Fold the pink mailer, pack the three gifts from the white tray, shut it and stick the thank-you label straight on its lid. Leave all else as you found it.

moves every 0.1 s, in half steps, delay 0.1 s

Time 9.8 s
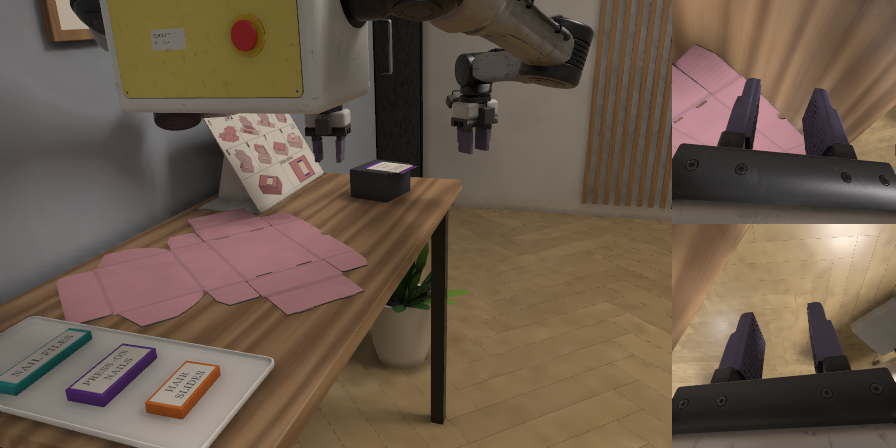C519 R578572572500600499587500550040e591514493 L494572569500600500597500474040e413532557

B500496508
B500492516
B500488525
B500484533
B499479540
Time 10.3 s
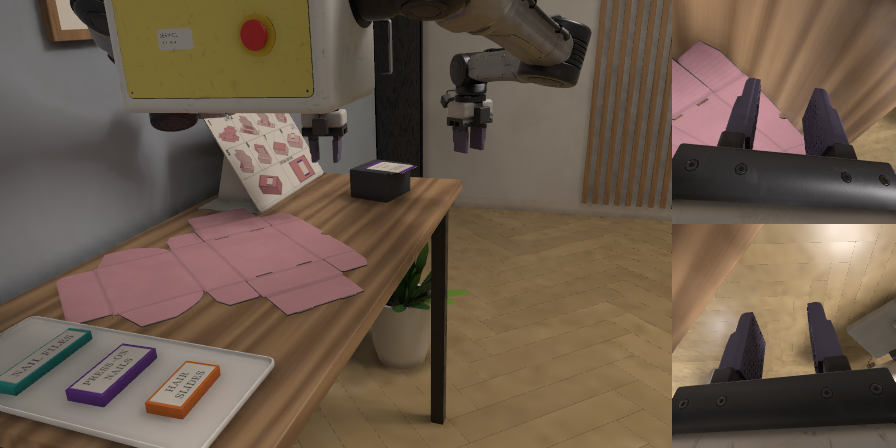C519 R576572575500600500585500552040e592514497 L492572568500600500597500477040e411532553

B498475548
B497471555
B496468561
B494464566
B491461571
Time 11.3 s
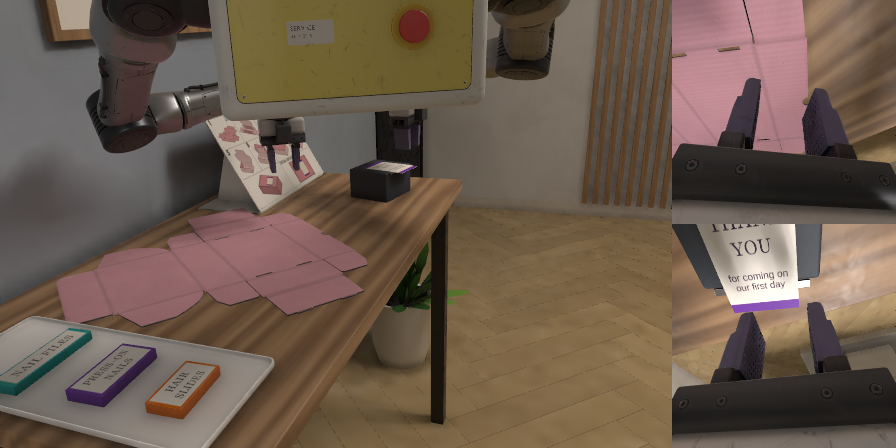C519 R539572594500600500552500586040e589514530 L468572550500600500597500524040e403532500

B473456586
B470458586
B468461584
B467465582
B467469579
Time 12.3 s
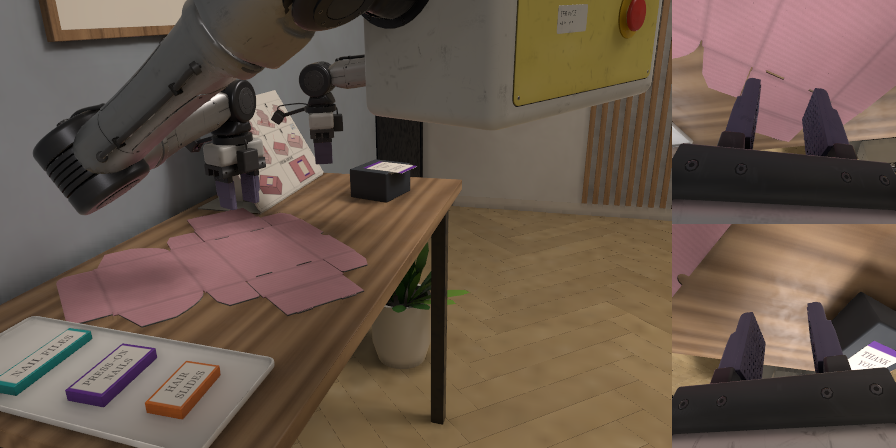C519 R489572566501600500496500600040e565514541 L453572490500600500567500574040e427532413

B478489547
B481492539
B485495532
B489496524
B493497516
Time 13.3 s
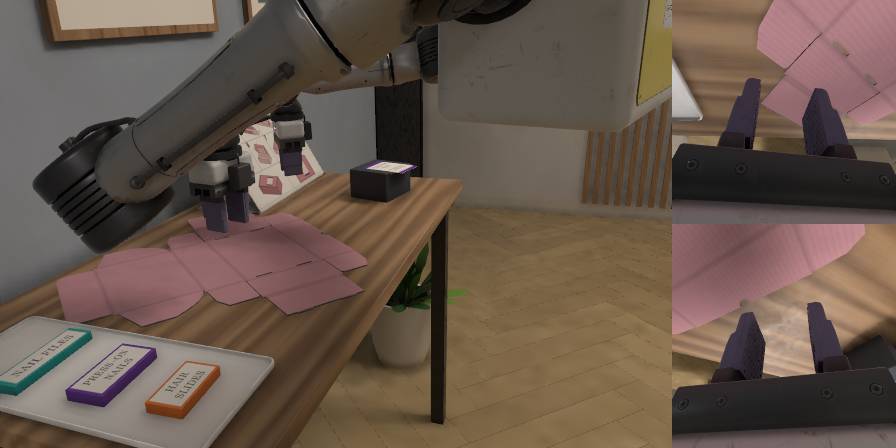C519 R473572546500600500477500597040e553514536 L453572464500600500552500585040e442532384

R497532500500500500474 L499532502500500500474
R492566504500498500500 L496566502
R490600502 L496598502500498500500
R491612505 L495610503
R491600505502498501500 L495600503
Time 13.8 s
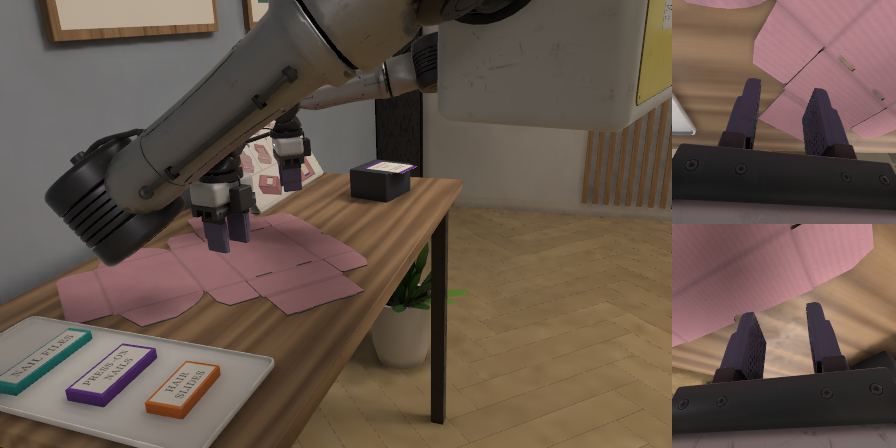C519 R472584546501600500476501597034e550519532 L452584465500600499552500586035e445537384

R492574504 L496574505502498501500
R495546503 L497546503
R499530502 L499528502
R499518502 L500520500
R500514500 L500516500
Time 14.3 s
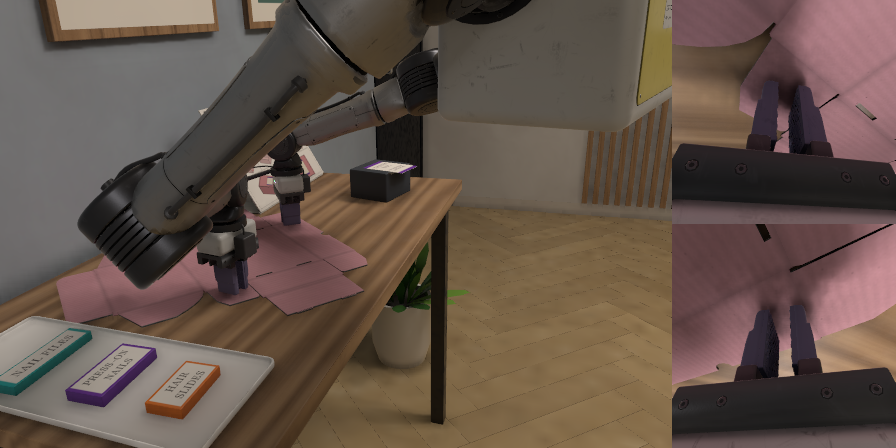C519 R470602547500600500475500597014e543527523 L451602466500600500551500586014e450543385

R500510500
hold
hold
R505510504500496500500 L512510502500498500500
R508510509500494500500 L523510506500494500500
R516510516500492500500 L542510509500492500500e511508509
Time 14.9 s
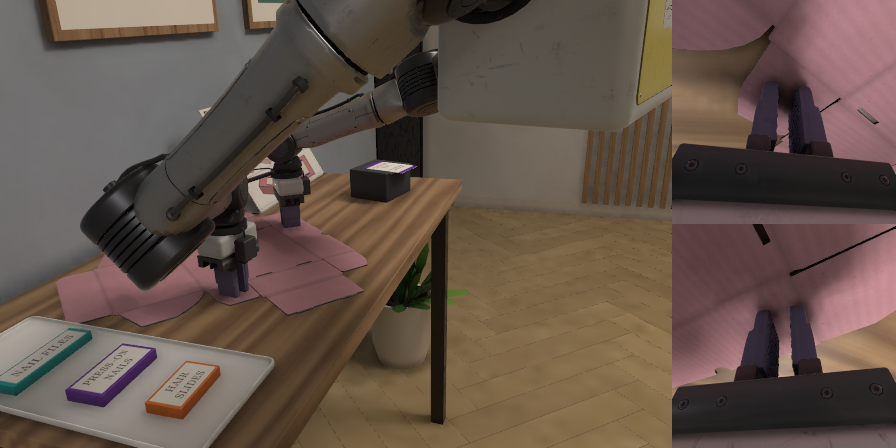C519 R470602547500600500474500597014e542527522 L452602466499600500550500587014e450543385

R521510518500490500500 L555510509501490498500
R526510516500488500500 L562510507500488497500
R524510512500486500500 L564510504498486499500
R524510509500486500500 L564510501500486500500
R520510507500486500500 L562510500500486500500
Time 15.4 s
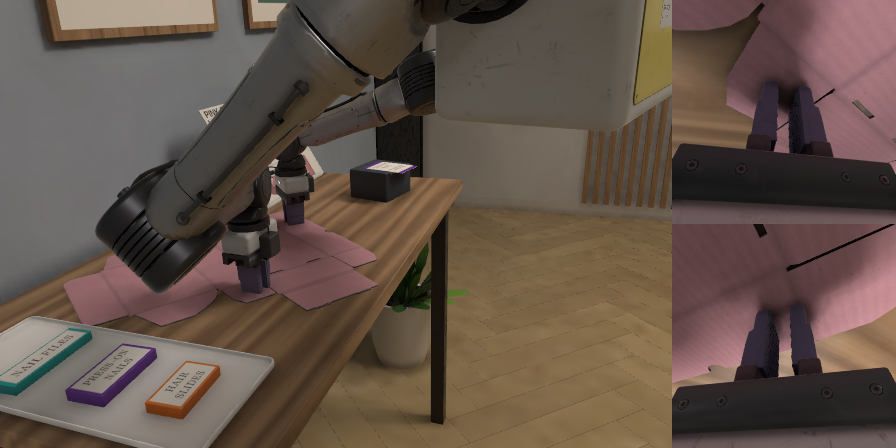C519 R472602551500600500465500594014e544527524 L462602468500600500542500591014e454546387

R523510504501486498500 L559510498498486499500
R524510502501486498500 L562510497500486497500
R527510499500488500500 L564510496500488500500
R528510495498490499500 L563510493500490500500
R532510493498490499500e527500517 L563510490498490499500
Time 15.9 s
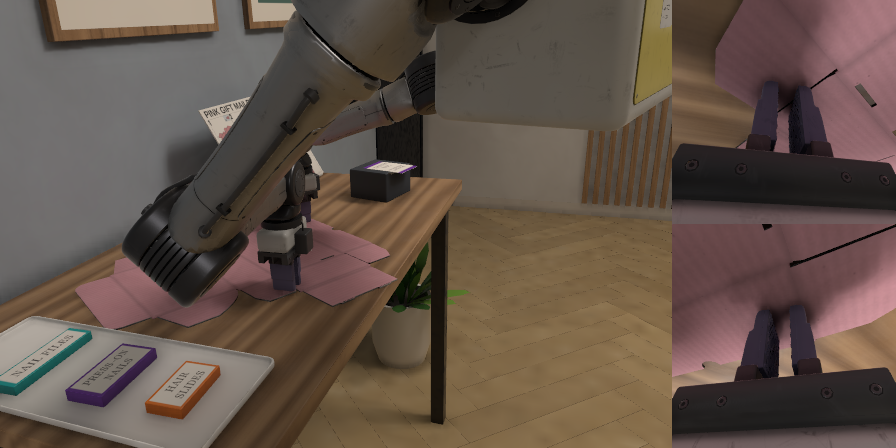C519 R476602552499600500454500589014e549527527 L475602469499600500530500595014e459551389

R533510491500490500500 L561510489498490499500
R536510488500492500500 L563510487498492499500
R540510484500494500500 L560510485500494500500e517516499
R545510480498496499500 L558510481500496500500e515514494
R552510478 L555510475
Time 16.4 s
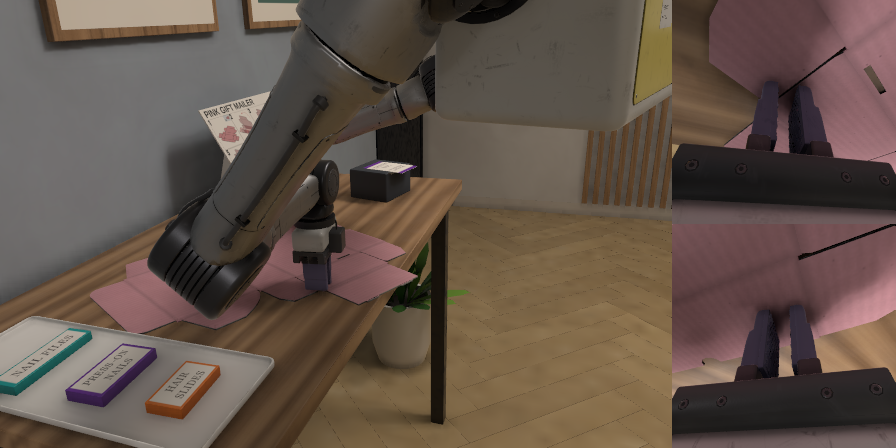C519 R482602551499600500447499585014e557527531 L489602467499600500523500597014e464555389

R553510477498504499500 L542510475498504499500
R553510477500508500500 L526510475498508499500
R545510480500510500500 L515510476498510499500
R537510484498510499500 L505510478498510499500
R523510488 L501510483
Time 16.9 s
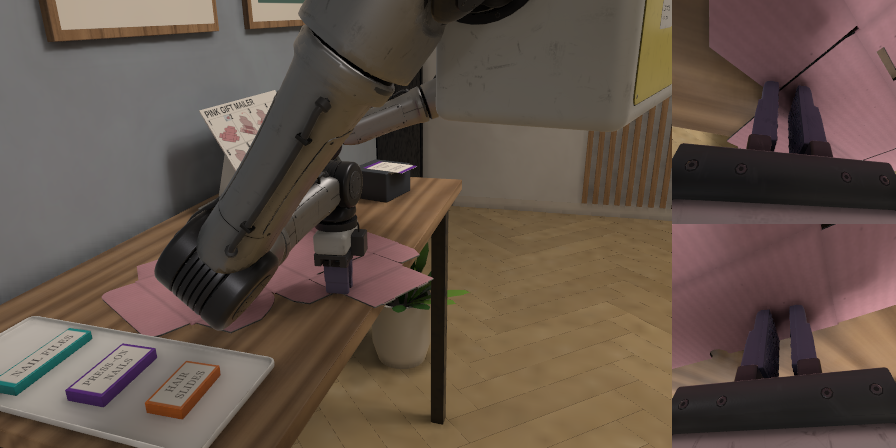C519 R493602546499600500450499587014e570528536 L497602463500600500526500596013e466557387

hold
hold
hold
R505498497 L502498494
R497488500 L500488500
R471478510 L496478520
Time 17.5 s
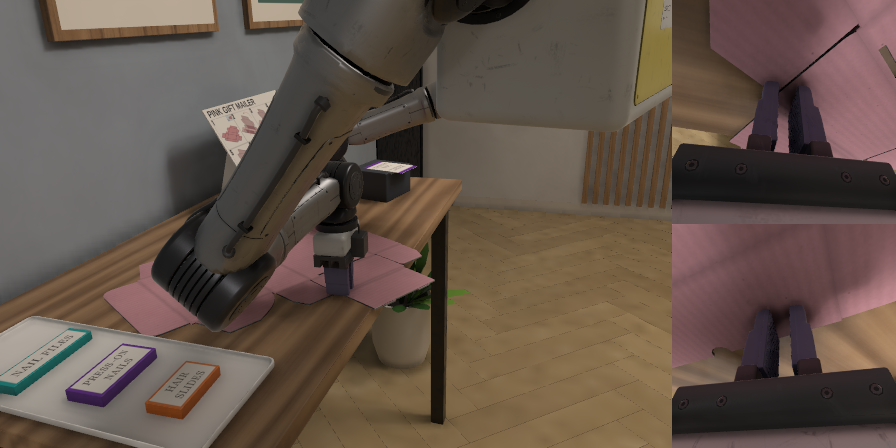C519 R496602545500600500453500588014e572528537 L497602462500600500529500596014e465557386

R441474521 L488476542
R420484527 L481484557
R416496526 L481496557
R428510521 L487510547
R446516518 L490518534
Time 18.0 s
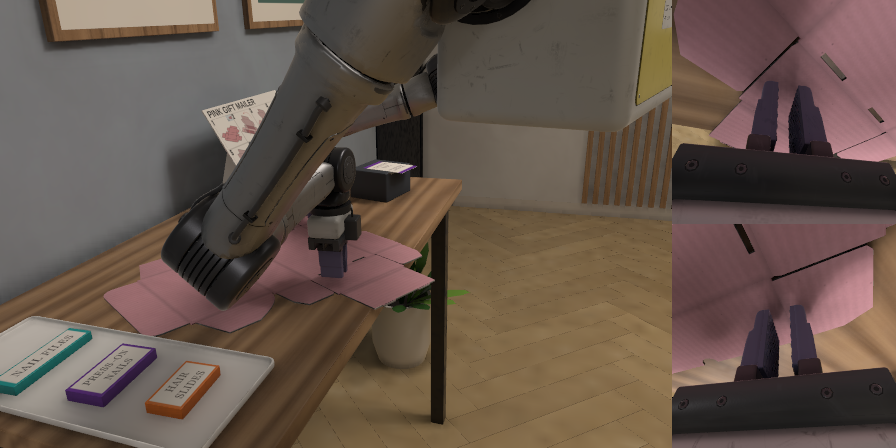C519 R481599550500600499453501588014e556526532 L494598472500600500529500596014e466554395

R471520510 L496518517
R490518502 L499516504
R500516500 L502516501e497498500
R502512501 L502514501
R502510501
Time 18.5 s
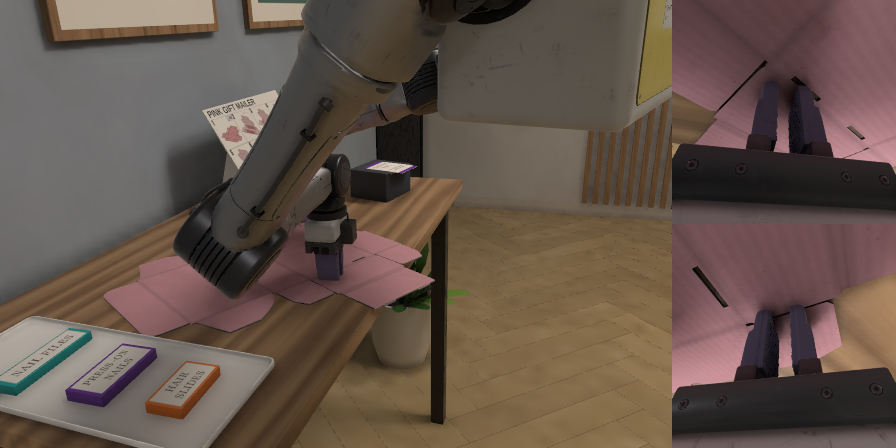C519 R474602552500600500453500588014e544526524 L493602476500600500529500596014e467554399

hold
hold
R490510502500496500500 L515510507500496500500
R482510503500492500500 L528510513500492500500
R491510498500490500500 L545510514500490500500
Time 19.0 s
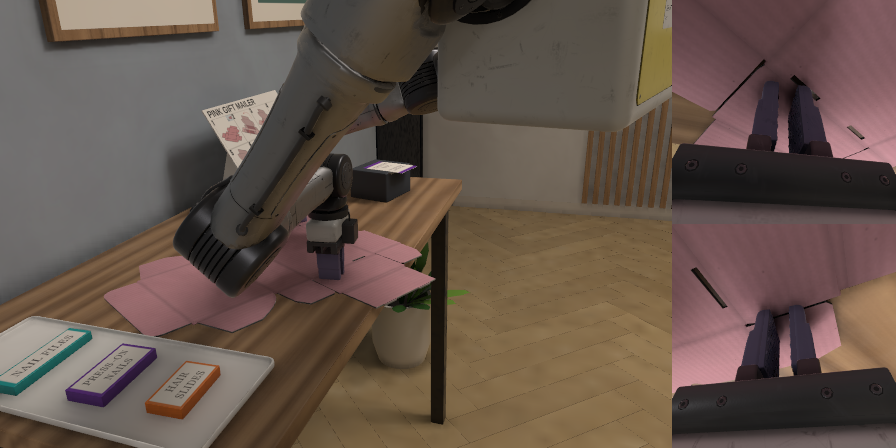C519 R472602553500600500451500587014e543526523 L494602478500600500527500596014e468554400

R513510490500490500500 L553510508500488500500
R534510484500492500500e545506530 L562510497
R547510482500494500500e559506539 L563510485498496499500
R554512480498500499500e564506538 L553510474
R559510476498504499500 L541510467498502499500
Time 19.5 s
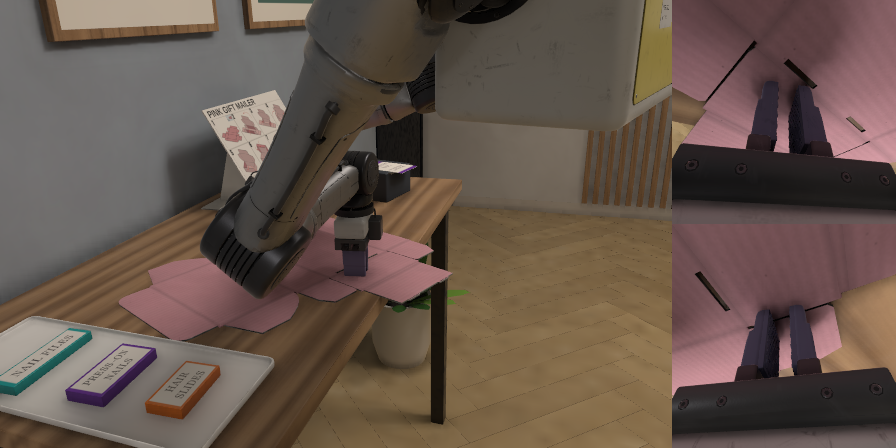C519 R476602551499600500445499583014e547526526 L505602479500600500520500598014e475556403

R562510476498508499500 L526510459500508500500
R558510478500510500500 L513510459500510500500
R549510481498510499500 L504510464498510499500
R538510485498508499500 L499510470497508500500
R525510489
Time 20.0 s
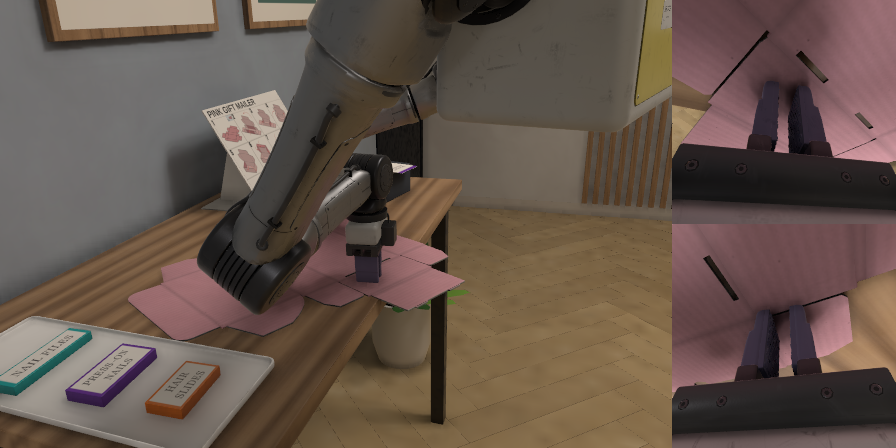C519 R488602547499600500451500587014e563527534 L509602472500600501527499596013e474559398

hold
L501510490
hold
R508510494 L498510490498502499500
R516510493500508500500 L484510484498506499500
R527510489498516499500 L464510478499514502500
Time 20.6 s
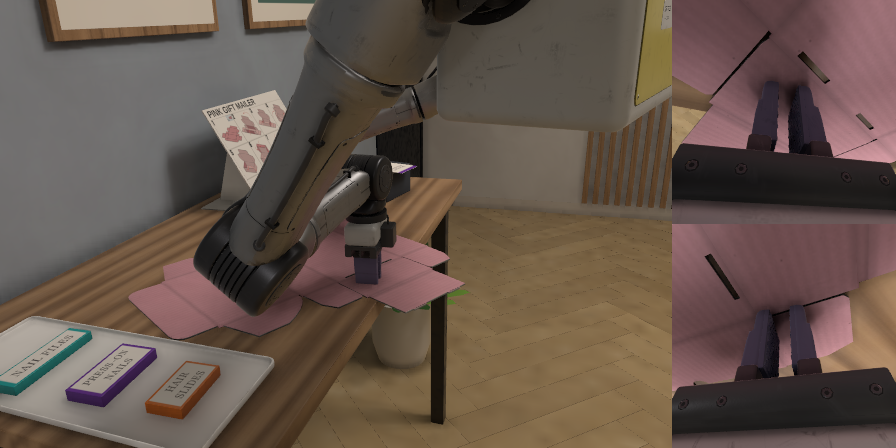C519 R489602546499600500452500588014e565527535 L509602471501600501529499596013e473559397

R535510483498522499500 L443510468499522502500
R541510477498528499500 L430510465499528502500e447474463
R544510469500530500500 L423510464499530502500e444470461
R544510464500532500500 L422510466498530499500e448470462
R542510459498532499500 L421510470500530500500
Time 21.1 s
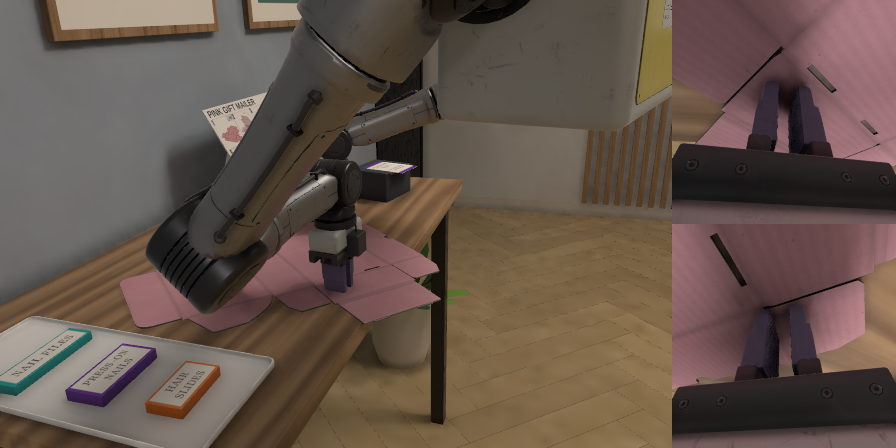C519 R498602542499600501473499596014e574528537 L494602464500600500550500587013e463554390

R540512455498532499500 L418510476499532502500
R537510450498532499500 L417510477499532502500
R537510447498532499500 L418510483499532502500
R534510440498532499500 L419510487499532502500
R533510439500534500500 L418510492499532502500
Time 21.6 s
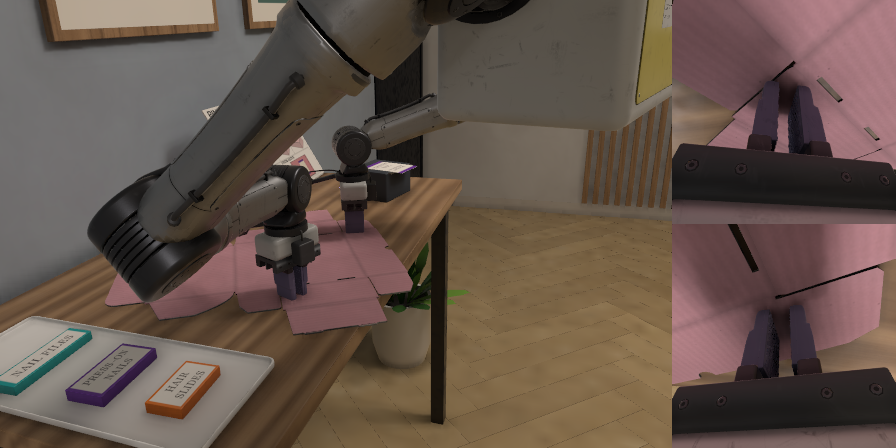C519 R506602533500600500499500600014e583530537 L477602461500600500571499571013e452546383

R530510434500534500500 L418510499500532500500
R525512430498534499500e518516491 L419510503500534500500
R520512426498534499500 L421510510500534500500
R516512428500534500500 L427510512499532502500
R516510435498528499500 L443510512500526500500
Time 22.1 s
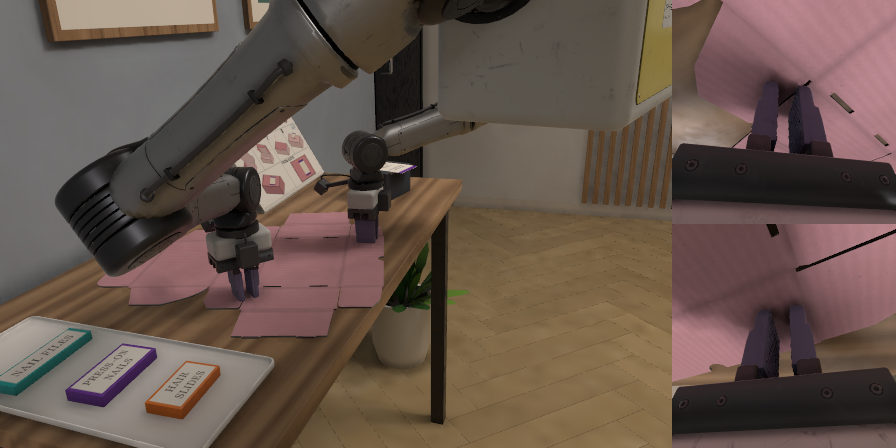C519 R512602518500600501529499596014e588534536 L457602462500600500588500547014e446538383

R512512448498520499500 L458510507500520500500
R507512467 L477510502
L493510499499504502500
hold
L501510496
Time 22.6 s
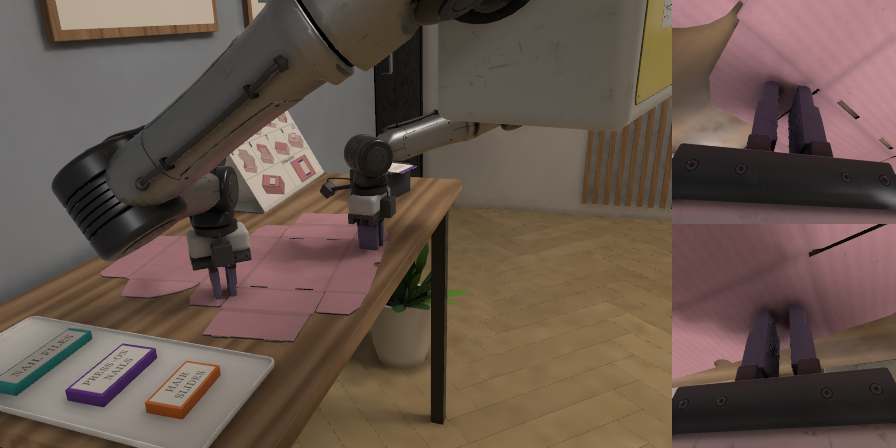C519 R513602509500600501543499590013e588537533 L448602465500600500594500533013e444536385

R506510490
R510510485499502502500 L506510492
R515510482 L513510487500502500500
R523510475498504499500 L520510483e498500490
R530512468 L522510480498504499500
R529510469498504499500 L521510481
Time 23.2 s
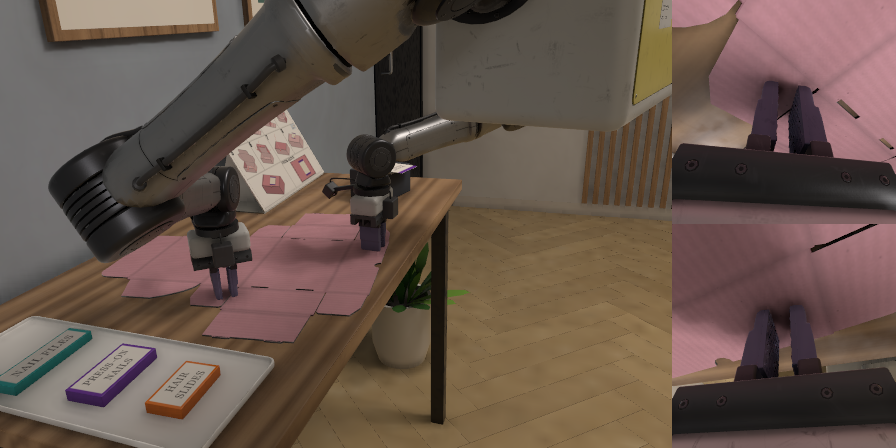C519 R514602507499600500544500590014e590538533 L449602464500600500595500532014e444536385

R523510475 L517510483500502500500
R517502483 L513502487500502500500
R512488489 L509488489
R503456497500498500500 L509456495
R489428504500490500540 L513426503500504500486
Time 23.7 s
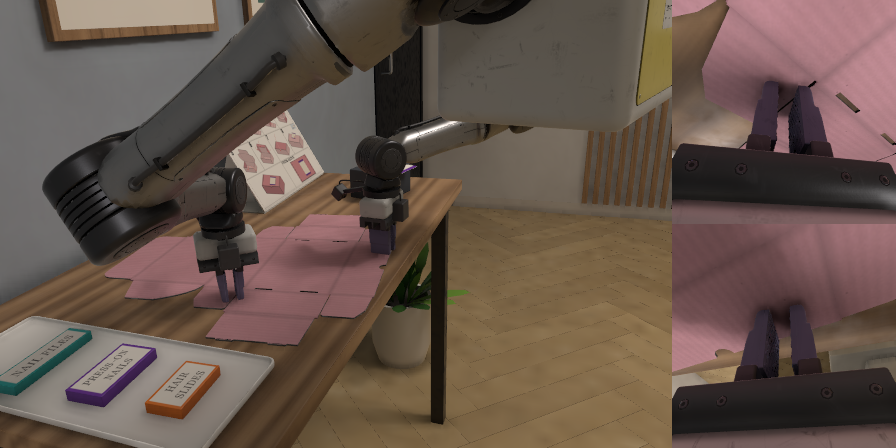C519 R518602502500600500546500589014e592538533 L451602462500600500596500530014e443535383

R468426507500466500540 L545428509500512500500
R451440509500440500540 L583450507500520500500
R438454508500422500540e433462517 L611466504498524499500
R433460512500414500540 L620472506498528499500
R426460514500410500540 L620474509500528500500e517508548
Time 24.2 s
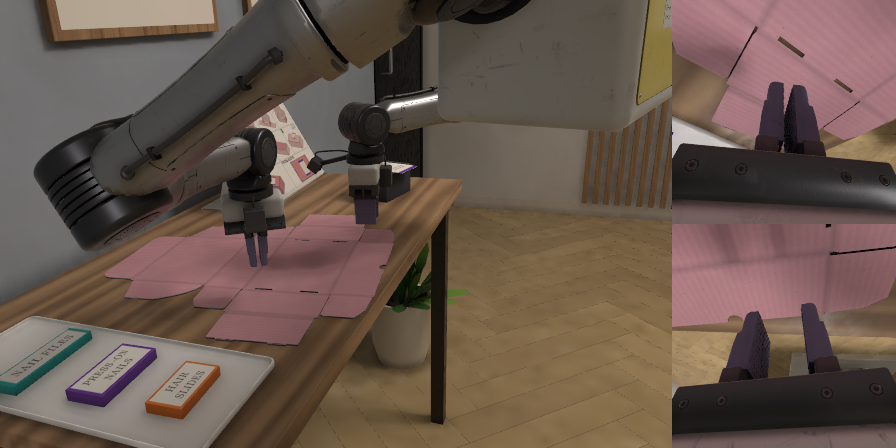C519 R510585503500600500509500600036e583530537 L467587462500600500598500517001e442532385

R427460512500410500540 L621474508500528500500
R429462511500410500540 L621474505500528500500
R429462511500410500500 L620474506498530499500
R427462512500410500500 L620474506498530499500
R430460512502412501500 L616474508500528500500
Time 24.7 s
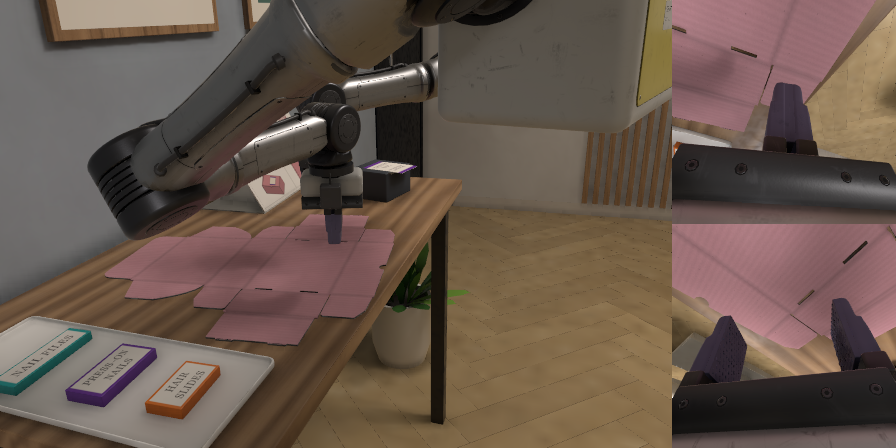C519 R492576506500600500439500580076e565521538 L496580464499600500600501494000e449535400

R443468509502428501500 L597480506501522498500
R461478506500448500500 L570486504500516497500
R477490502500472500500 L537492500498508499500
hold
L500500500500500500500
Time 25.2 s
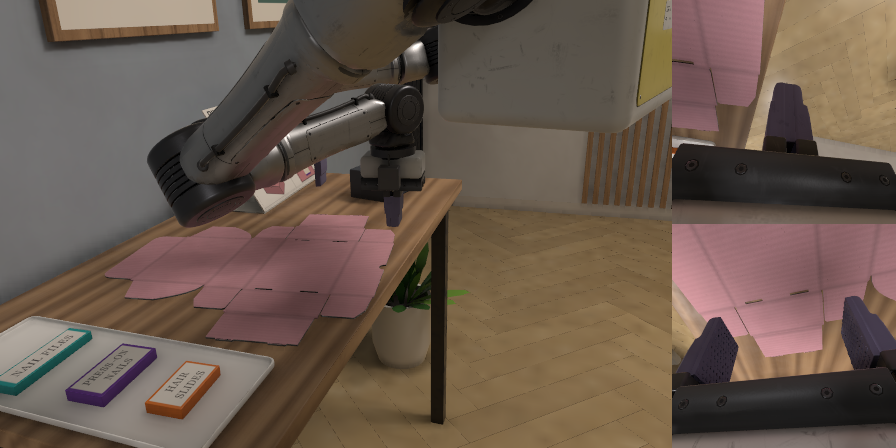C519 R477568509500600500404500527094e554514536 L521575465500600500596500474000e459537413

hold
R500504500500500500466 L500506503
R498524496 L498528512
R496550492 L499556520
R496576486500498500500e493530481 L497586529500498500500
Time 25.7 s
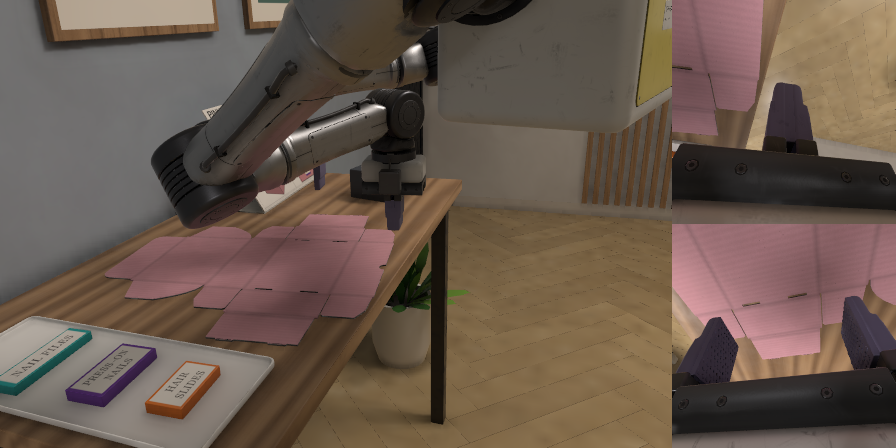C519 R477571508500600500404500526093e553515536 L520579467500600500596500474000e459538413

R494592485e489536475 L496600536
R493600484 L496594533500498500500
R493598484500498500500 L497574526
R493578486 L498548514
R495558491 L500528506
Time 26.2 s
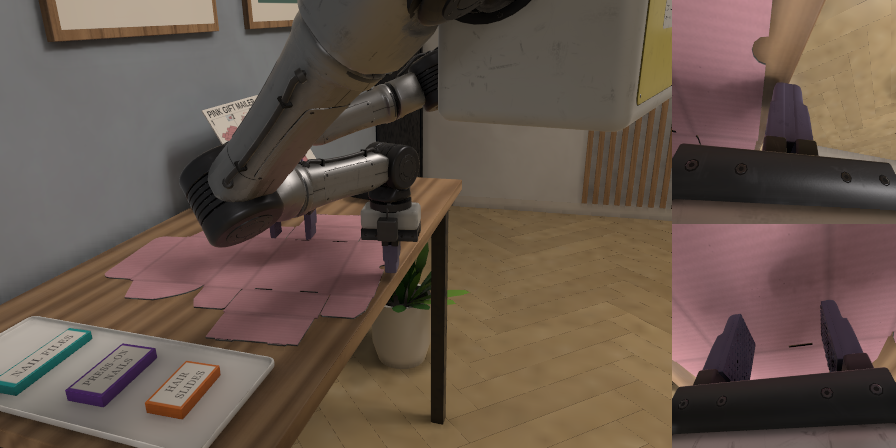C519 R475595504501600500403501525060e550525528 L520601475500600499597500475000e466544413

R495536496 L499514502
R498526499 L499504502
R500518500
R500516500
R503516500500500500500
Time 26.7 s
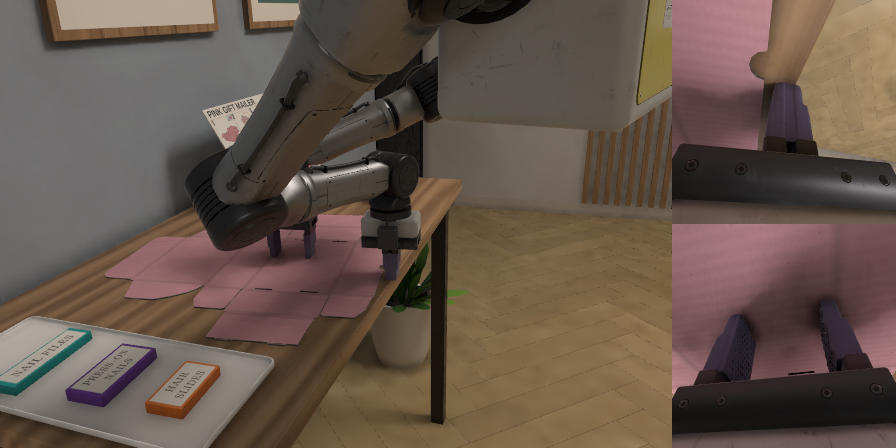C519 R474602503500600500403500525059e549530525 L520603475500600500597500475000e468546413

hold
hold
hold
L493502499
L487504500
L480504502
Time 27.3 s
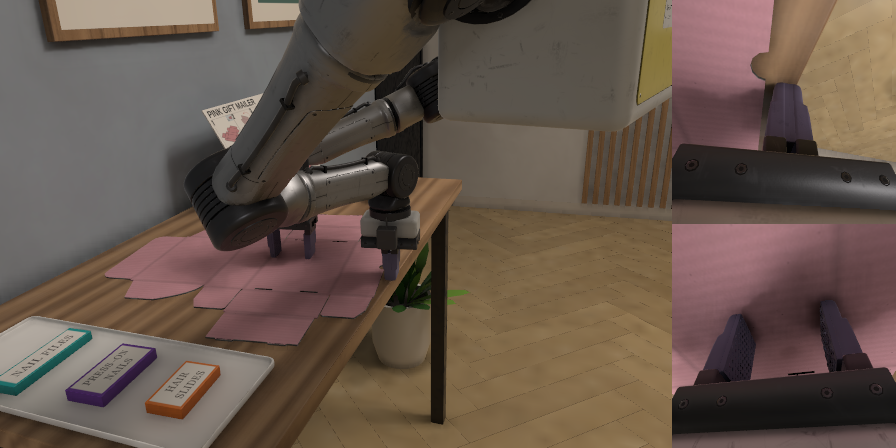C519 R474602503500600500403500525059e549530524 L519603475500600500597500475000e468546413

L477504502
L482504503
L489500501e493492502
L486486501e489488504
L486468501e485484503
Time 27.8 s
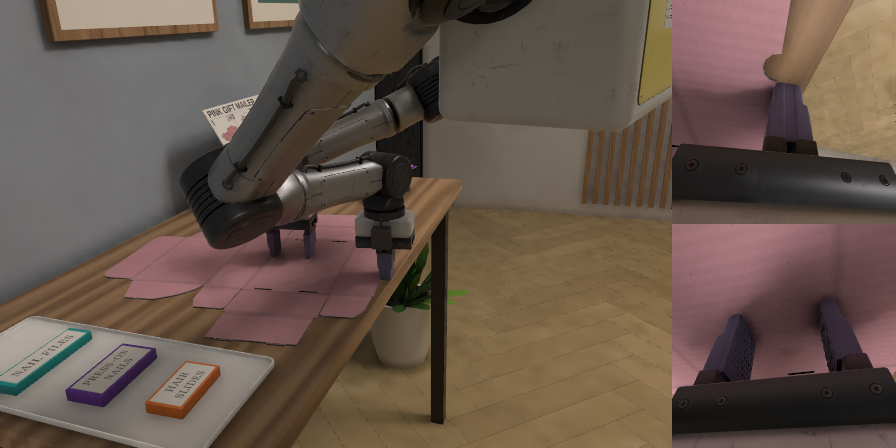C519 R474602503500600500403500525059e549530524 L517603475501600499597499475000e466545413

R504516498 L483458504e482482503
L482456506e481480505
L475458508e479478503
L478466505
L506502490
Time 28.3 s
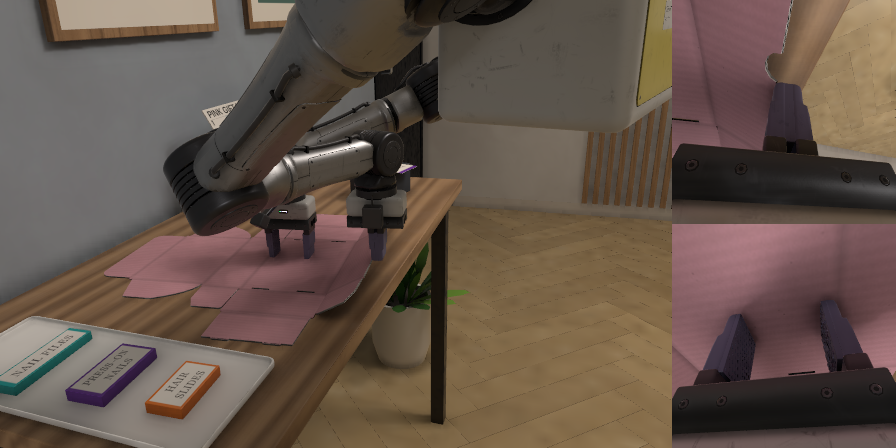C519 R474602504500600500403500525059e549530524 L514593476501600499597499475000e462541413

L534540471
L532556464
L511548475
L486528488
L480506499
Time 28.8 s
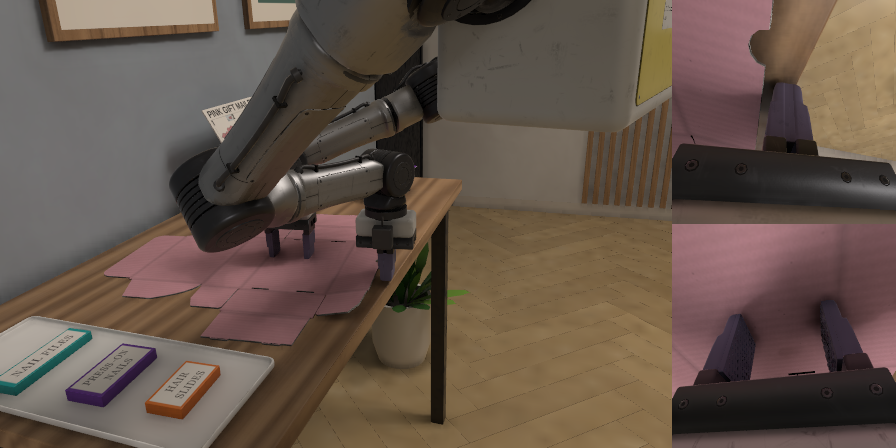C519 R474602504500600500403500525059e549530524 L517601471500600499597500475000e464545410

L478472505
L478446505
L465442507
L457450511
L448466512
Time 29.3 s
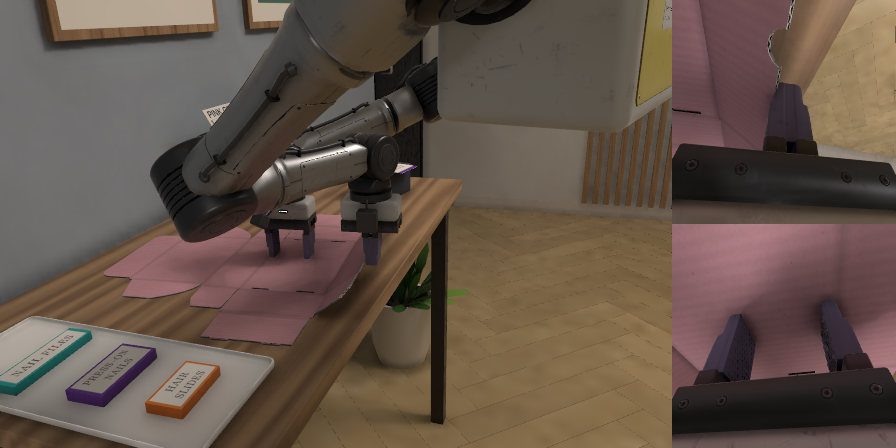C519 R474602504500600500403500525059e549530524 L511593472500600499597499475000e460541409

L442480514502498501500e472472492
L437494515e474476491
L436506514
L443512512
L450514510
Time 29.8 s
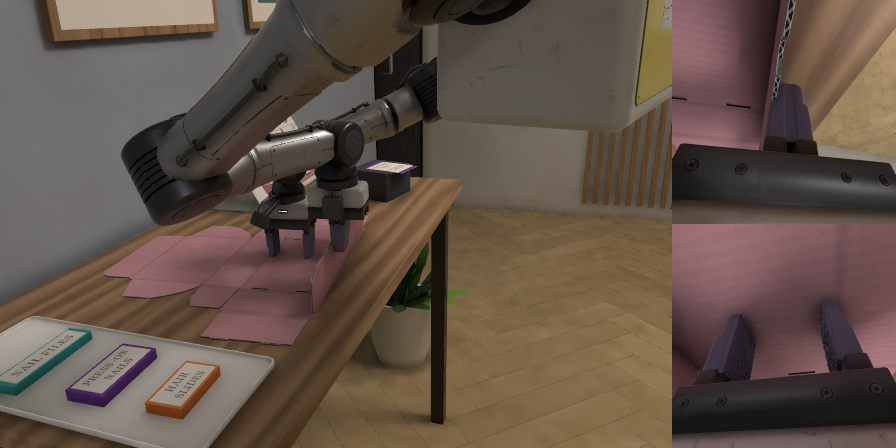C519 R474602504500600500403500525059e549530524 L497589476500600500597500475000e453535408

L455522507
L462526505
L476520501
L494510498499500502520
L522500490
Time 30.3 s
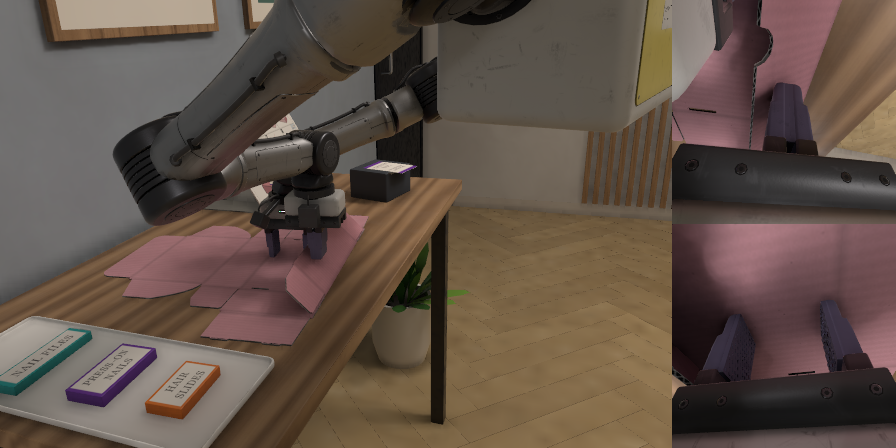C519 R474602504500600500403500525059e549530524 L488593478500600500597500475000e451534406

L551492480500500500540
L576494465498500499540
L582498446499500502540
L564506423502500510540e504518477
L540512403505500519537
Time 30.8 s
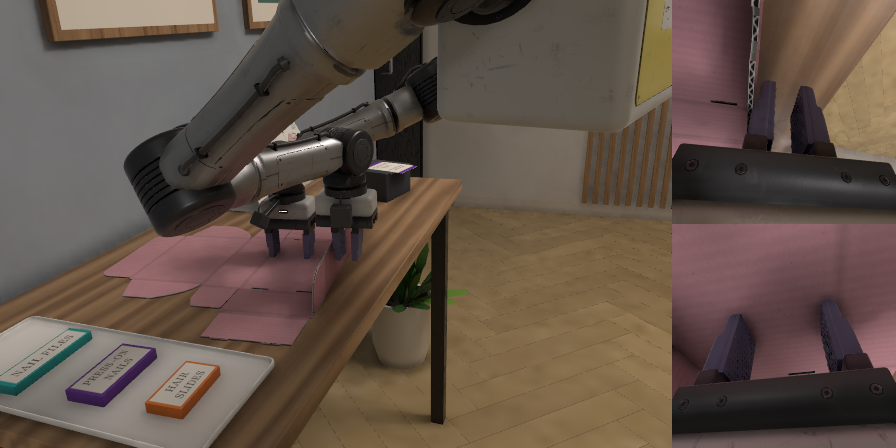C519 R474602504500600500403500525059e549530524 L503592470499600500597501475022e454538405

L516514394507500529500
L506514393509500533500
L502510410507498529500
L503508434505498522500
L503504466503500513500
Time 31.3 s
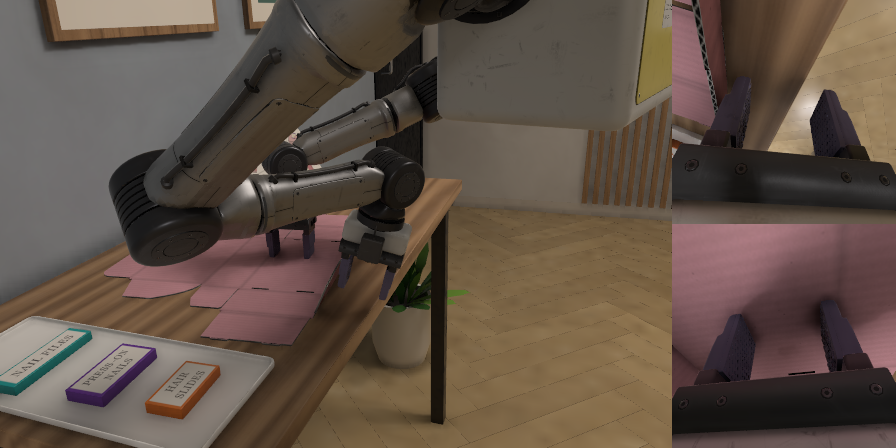C519 R474602504500600500403500525059e549530524 L506594447476597507594525476054e452542395

hold
hold
hold
L467500501499502502500
L436500504
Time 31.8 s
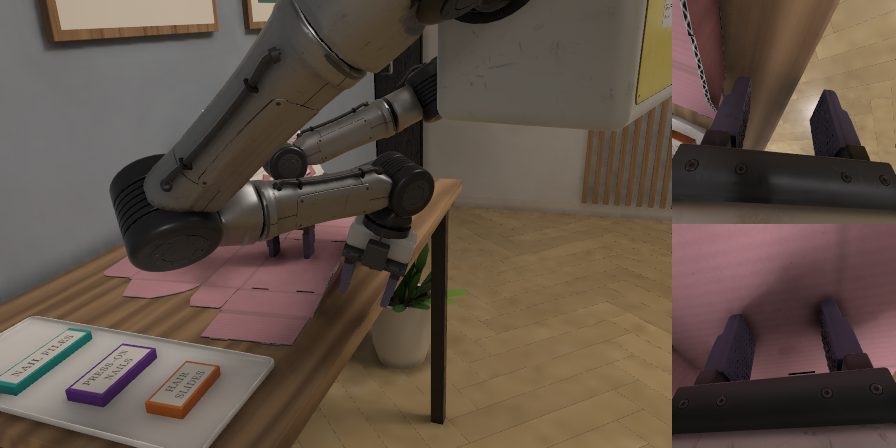C519 R474602504500600500403500525059e549530524 L506595443470595508592531476054e453543393

L427500509500502500500e460462477
L440502512
L455506520
L470502530
L490498544
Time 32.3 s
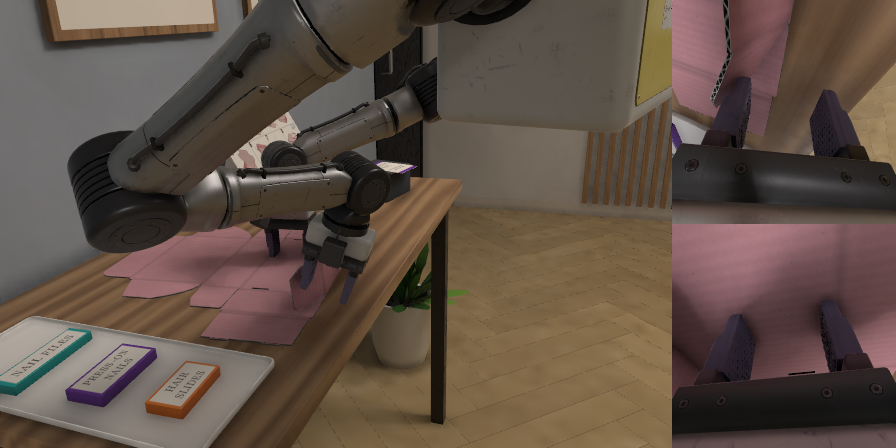C519 R474602504500600500403500525059e549530524 L491594446470595508592531475053e445535389

L497498560
L507500569
L515500557
L520500551
L521500549500502497460
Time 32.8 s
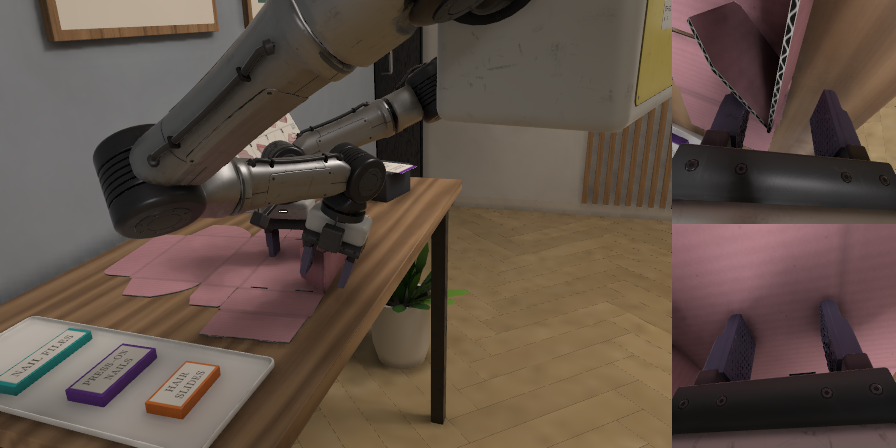C519 R474602504500600500403500525059e549530524 L491594460470595508592531476054e448535398

L514502530496502489460
L501502508494500479460e493492496
L494504498492500472500
L496502499493500471460
L498504499493500471460
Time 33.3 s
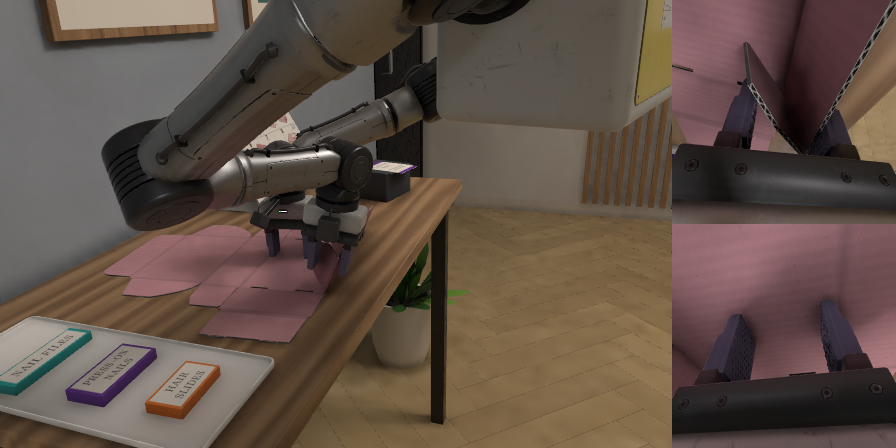C519 R474602504500600500403500525059e549530524 L492594466482598505595518474043e449534402

L497502497493500474490
L497502497496500483490
L500502497498500493492
L504502495498500499495
hold
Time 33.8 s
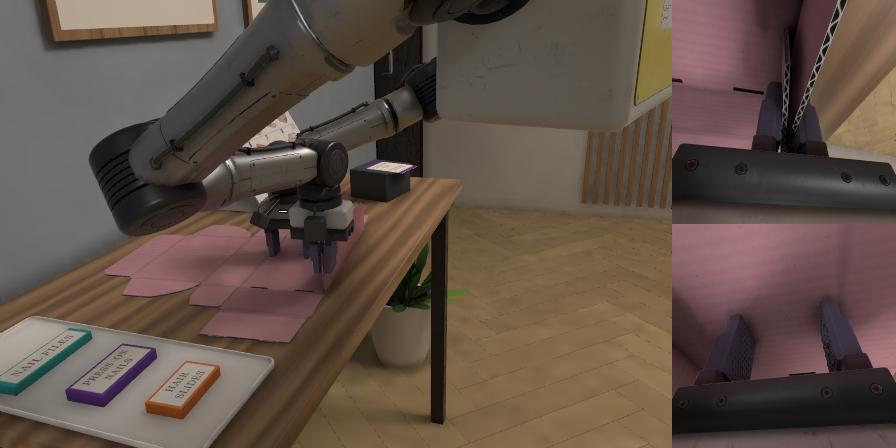C519 R474602504500600500403500525059e549530524 L491594467500600501597500474008e448534398

hold
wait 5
L505502494498502499522
hold
hold
hold
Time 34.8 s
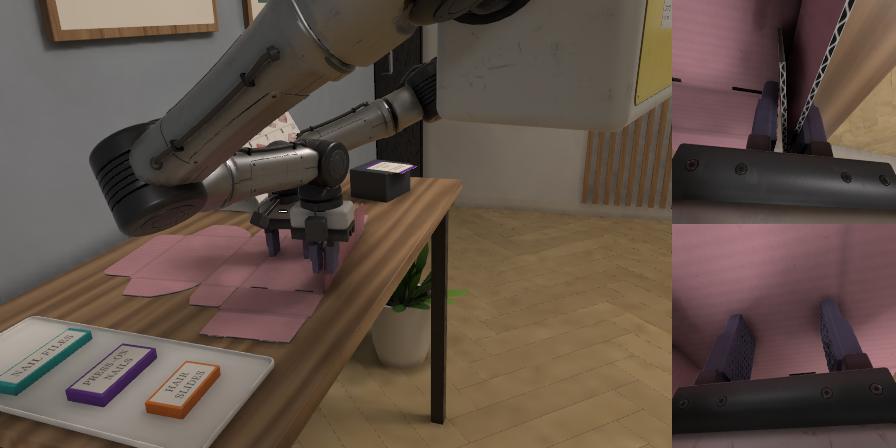C519 R474602504500600500403500525059e549530524 L491594466500600500597500474018e448535398

hold
L501500498
L497486497500500500523
L491458495
L481438492500494500461
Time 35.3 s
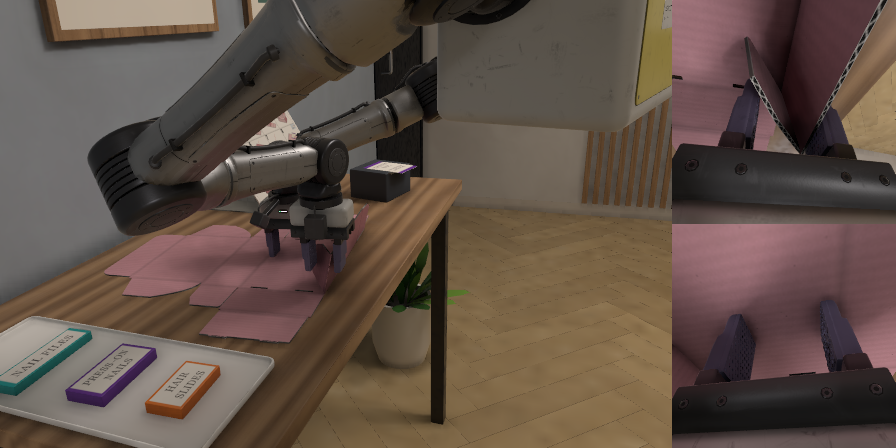C519 R474602504500600500403500525059e549530524 L491592466500600500597500474044e447534398

L469430487500482500500
L451446480500460500500
L437476473498436499500e477490452
L429502469498420499500e485502443
L425510468498414499500e489508441
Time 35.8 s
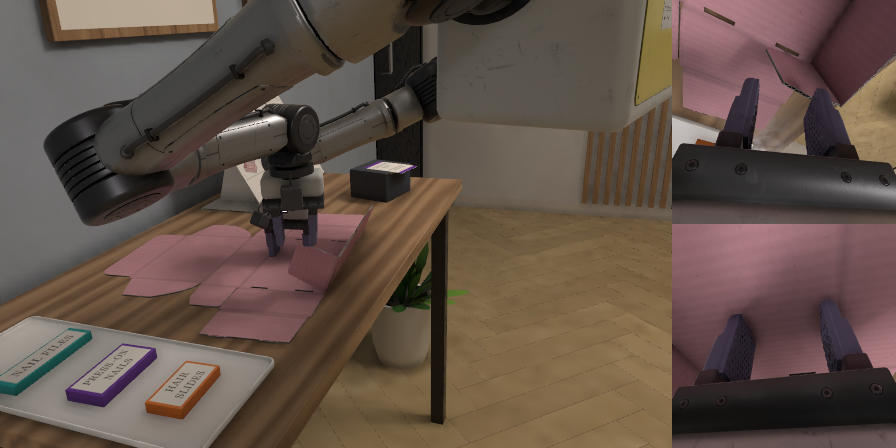C519 R474602504500600500403500525059e549530524 L478580462500600500600500509037e441528391

L425512468500412500500e494510442
L424514470500412500500e494508445
L421522470500416500500
L411532475499422502500
L410546480499430502500
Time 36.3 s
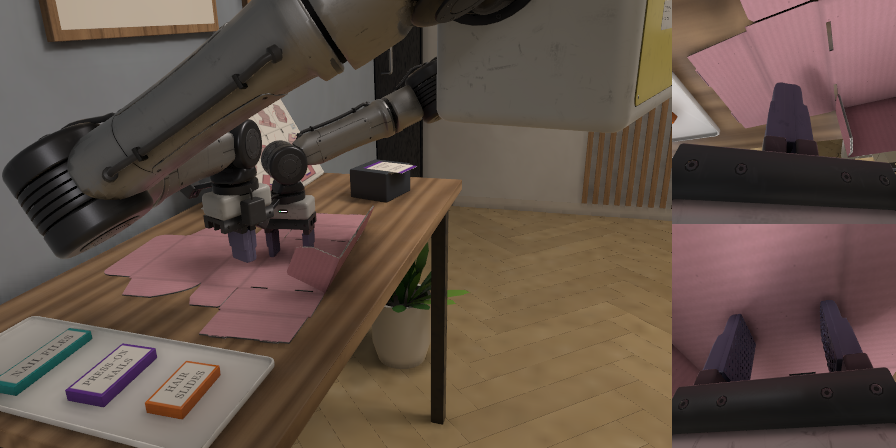C519 R474602504500600500403500525059e549530524 L457584455500600500564500577000e439531376

L412558484500438500500
L432566488500452500500
L464568490500474500500
L490556497502492501500
L500540497
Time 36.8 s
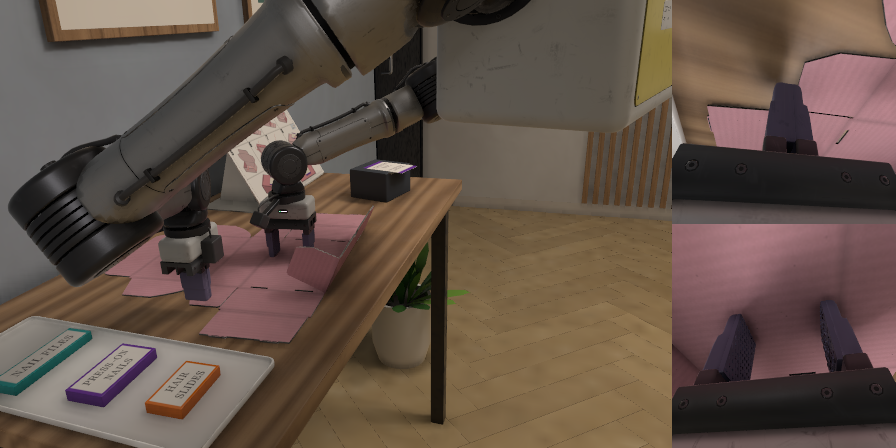C519 R474602504500600500403500525059e549530524 L440599452501600500527500596000e442535372

L504520498
L504510498
L504502498500500500500
hold
hold
hold
